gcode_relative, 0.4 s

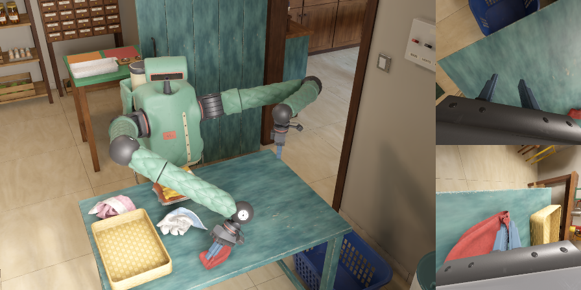R 900 -208 40, 6 -71 -70, 6 -70 72, 5. L 594 324 161, 0 0 -100, 76 -65 0, 44. Base. Camera 1937 -736 1282, -74 40 -54, 48 87 -1

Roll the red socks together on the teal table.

T1 G91 G1 X-1.7 Y7.2 Z-8.8 A-5.9 B-1.0 C0.0 S6.3
